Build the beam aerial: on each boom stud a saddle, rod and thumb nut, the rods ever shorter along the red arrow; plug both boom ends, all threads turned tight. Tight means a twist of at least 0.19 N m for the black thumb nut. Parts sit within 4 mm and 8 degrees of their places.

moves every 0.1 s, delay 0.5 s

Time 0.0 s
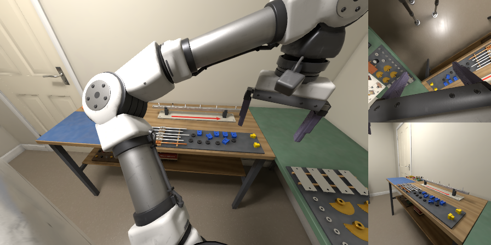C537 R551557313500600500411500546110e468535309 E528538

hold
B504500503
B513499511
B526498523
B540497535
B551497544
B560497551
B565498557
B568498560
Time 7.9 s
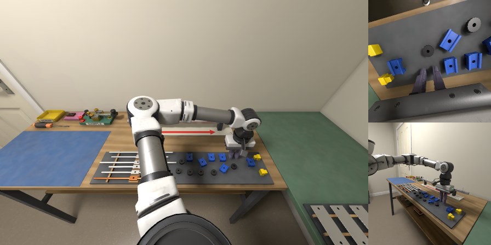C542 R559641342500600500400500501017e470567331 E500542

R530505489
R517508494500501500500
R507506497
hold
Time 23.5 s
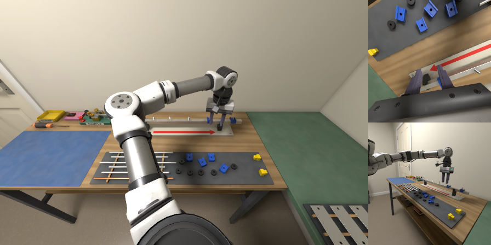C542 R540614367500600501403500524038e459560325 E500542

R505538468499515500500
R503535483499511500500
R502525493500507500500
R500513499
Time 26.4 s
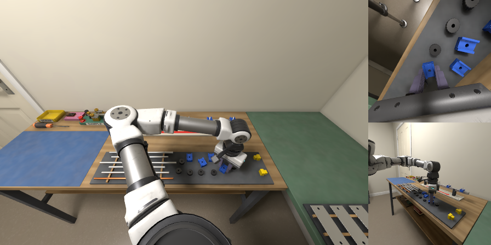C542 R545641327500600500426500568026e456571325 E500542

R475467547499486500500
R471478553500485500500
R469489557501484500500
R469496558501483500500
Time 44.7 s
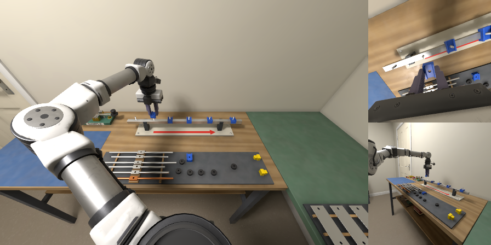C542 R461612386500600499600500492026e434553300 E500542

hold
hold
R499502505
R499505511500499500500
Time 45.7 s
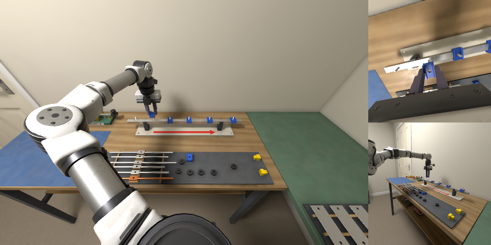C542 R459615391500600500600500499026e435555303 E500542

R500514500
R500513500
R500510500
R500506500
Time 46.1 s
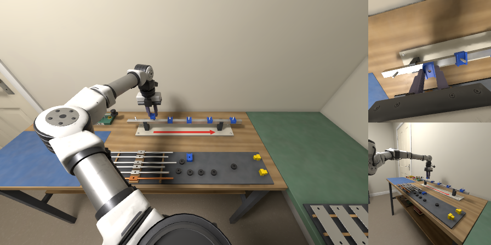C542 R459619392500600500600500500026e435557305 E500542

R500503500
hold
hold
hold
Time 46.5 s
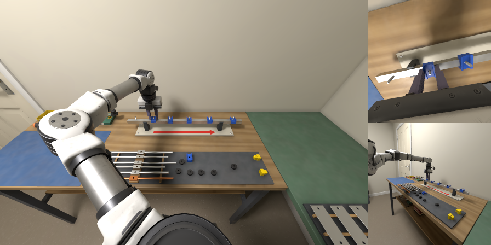C542 R459625392500600500600500500026e435560305 E500542

R500500500500500500512
hold
hold
hold
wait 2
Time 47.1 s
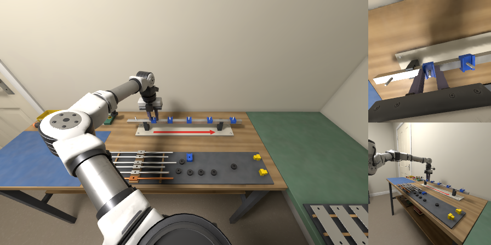C542 R459626392500600500600500500026e435561305 E500542

R500494500
R500482500
R508473492500494500510
R522472477500484500500
R535479462499475500500e489486479
R542489455499469500500e486497480
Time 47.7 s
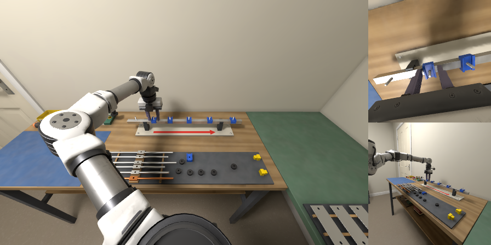C542 R459626392500600500600500500038e435560305 E500542

R545497452499465500500e486502482
R546500451499462500500e490500485
R547501450499459500500e492502489
R547504450499458500500e495503494
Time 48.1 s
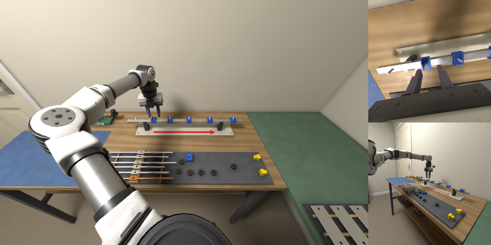C542 R464616387500600500599500514045e433553300 E500542

R546510452499459500500e497505499
R545517453499461499500e501500502
R540527459499463499500e504498505
R531537469499466499500e506499509
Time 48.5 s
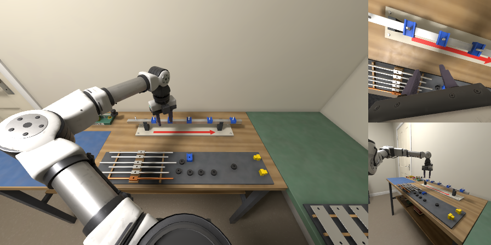C542 R482614368500600500580500559048e429553294 E500542

R519540481500472500500e505504510
R509533491500481500500
R503520497500490500500
R500508499500496499500
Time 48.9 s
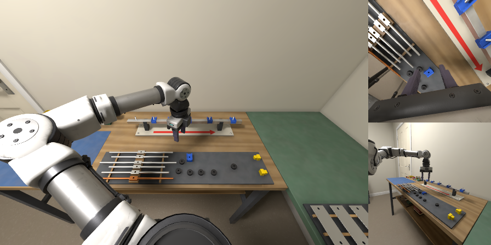C542 R500619348500600500537500593048e429553294 E500542

R500502500
hold
hold
hold
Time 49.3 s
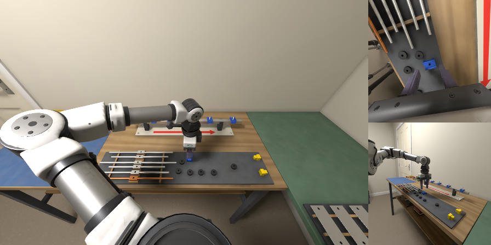C542 R507633341500600500503500600048e431555297 E500542

hold
hold
R499505501
R499511502
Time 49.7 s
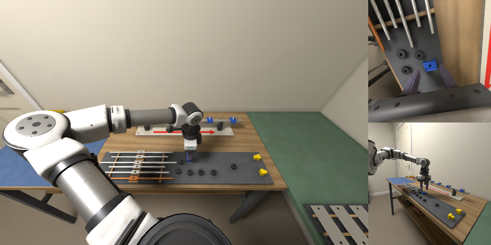C542 R507634341500600500501500600048e430555297 E500542

R500516502
R500517501
R500513500
R500508499500500500478
R500504500
R500502500
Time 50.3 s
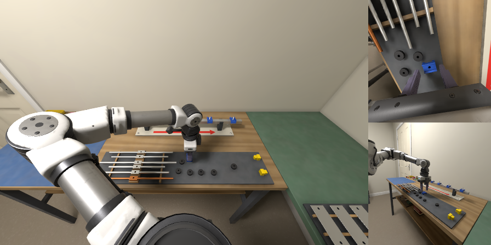C542 R507637342500600500501500600048e430556298 E500542

hold
hold
hold
hold
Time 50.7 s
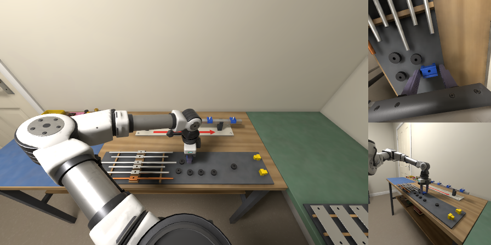C542 R507642342500600500501500600048e430559299 E500542

hold
R500489500
R500477500
R497460502
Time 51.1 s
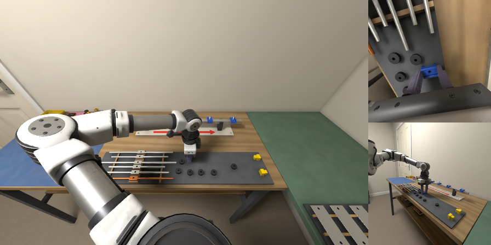C542 R507642342500600500501500600036e430559299 E500542

R492451505
R481448513e496484483
R471454521e491500486
R461465529e488514490
R454477533e490513492
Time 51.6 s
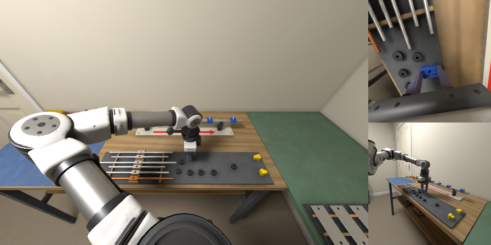C542 R507633342500600500501500600035e430555297 E500542

R450488536e493510494
R449494537
R449498537
R449499537
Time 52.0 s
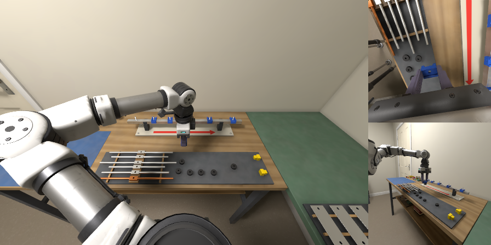C542 R498616348500600500501500600035e428552292 E500542

R448501537
R448501538
R449502538e507503513
R450501537e510502517
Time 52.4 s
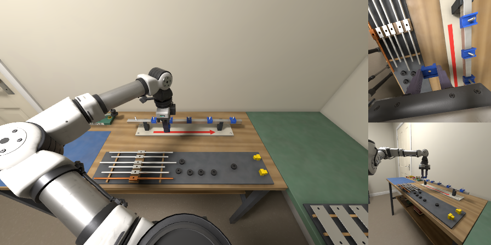C542 R476611364501600500501500600035e425557290 E500542

R452501534
R458502530
R471506522
R483509514
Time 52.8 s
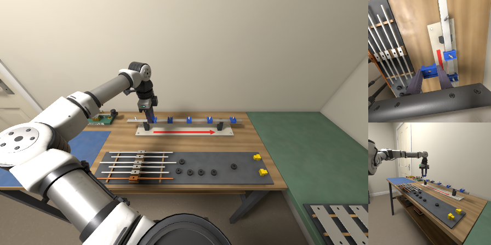C542 R456611379501600499501501600035e427559294 E500542

R492508507
hold
hold
hold
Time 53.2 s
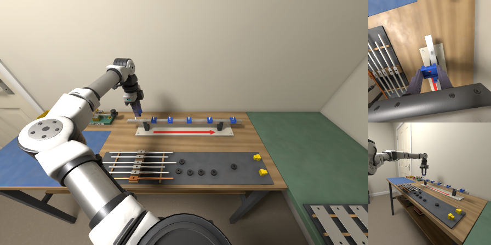C542 R440612390501600499501501600035e430561300 E500542

hold
hold
hold
R496502499
R491504499
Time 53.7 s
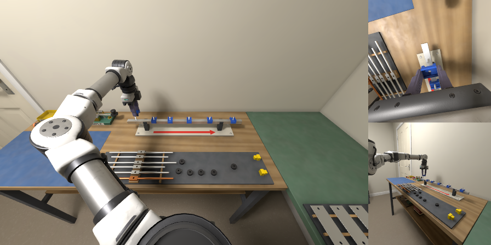C542 R437614393500600500501500600035e432563303 E500542

R490507499
R494508500
R497511500
R499513500
R500515500
R500514500
R500513500
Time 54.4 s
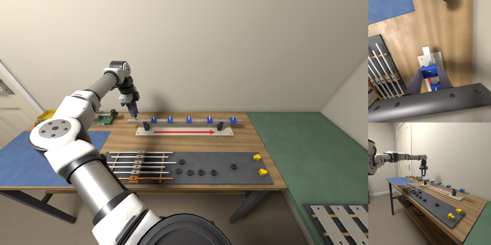C542 R434616392500600500501500600035e431564302 E500542

R500512500
R500510500
R500507500
R500504500
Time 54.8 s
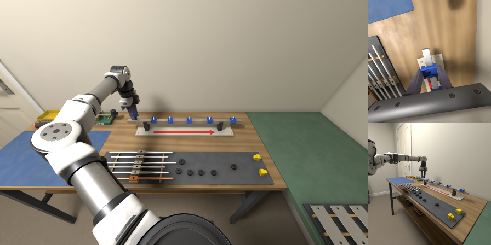C542 R434621392500600500501500600035e430566302 E500542

hold
R500500500
hold
hold
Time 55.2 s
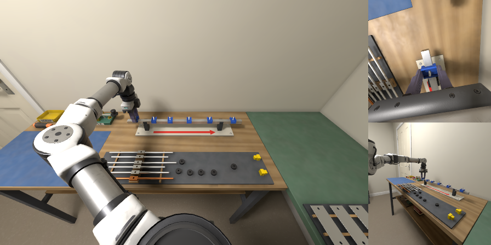C542 R434625392500600500501500600035e430568302 E500542

hold
R500500500500500500511
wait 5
R500498500
R500490500
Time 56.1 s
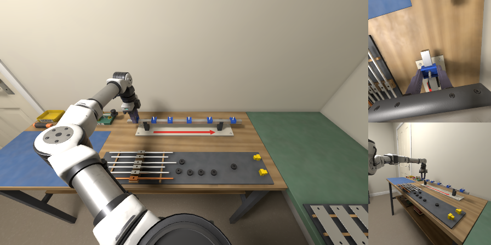C542 R434626392500600500501500600035e430569302 E500542

R501480498500500500469
R508472486
R515472470
R521480456
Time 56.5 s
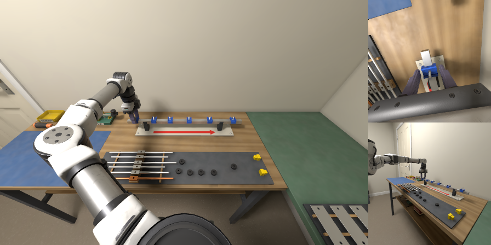C542 R434626392500600500501500600046e430569302 E500542

R526492448
R528501445
R529507444
R528514446499499499500
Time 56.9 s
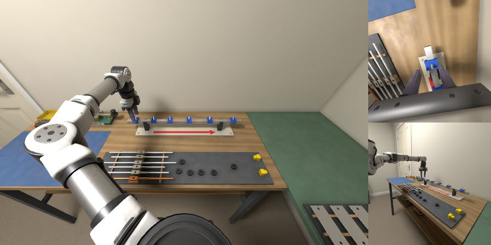C542 R437617387500600500501500600029e427563297 E500542

R526522449e487506465
R520532460e489513474
R514537473e492516485
R508533486e495514494
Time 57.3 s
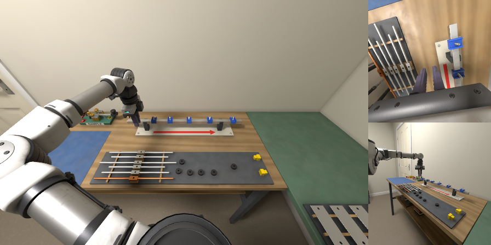C542 R447616366499600500501500600015e420558279 E500542

R503524494500499500500e497511498
R501512498
R500505500500500500500
hold
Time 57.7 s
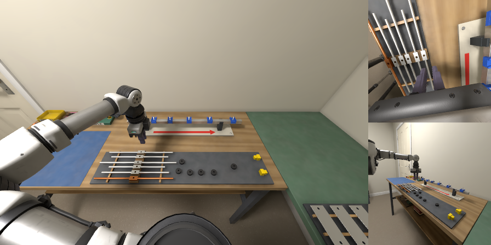C542 R455625350500600500500500600015e416560270 E500542

hold
hold
hold
hold
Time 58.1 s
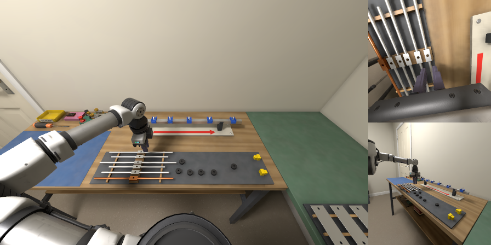C542 R456633348500600500500500600015e414565268 E500542

R500505501
R499510501500501500500
R499516501
R499517500
R500514500
R501509500500500500485
R500505500
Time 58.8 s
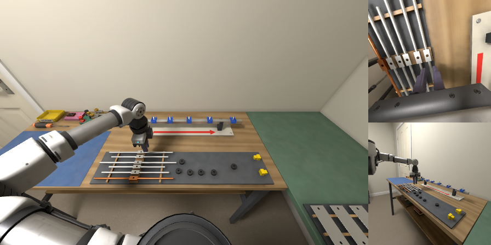C542 R456634348500600500500500600015e414566268 E500542

hold
hold
hold
hold
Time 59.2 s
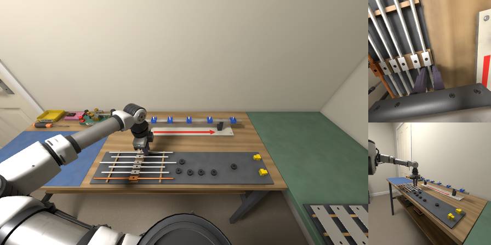C542 R456640348500600500501500600015e414568269 E500542

hold
hold
R500487500
R500474500500501500500
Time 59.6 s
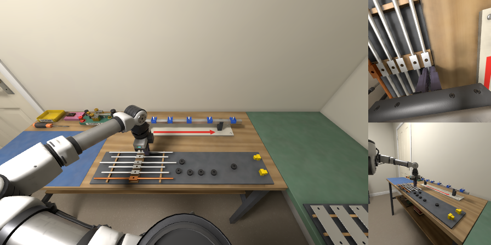C542 R456641348500600500501500600006e414568269 E500542

R501460501500507500500
R502455502500515500500
R505456508500524500500
R509462515500531500500
R514472524500537500500
R518480529500540500500
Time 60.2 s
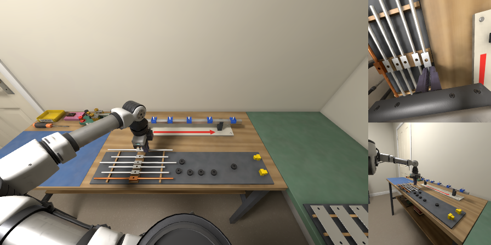C542 R456634348500600500502500600006e414566268 E500542

R521489533500543500500
R522494536501544500500
R522498536501543500500
R521499536501540500500
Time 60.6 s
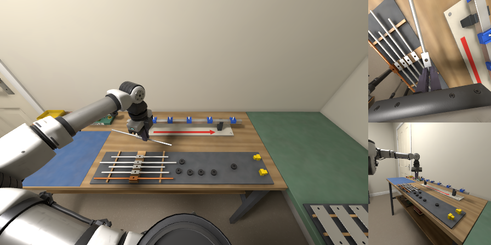C542 R459618352500600500537500593006e416560271 E500542

R521501536501537500500
R521502535501534500500
R517505528501526500500
R511507518501516500500
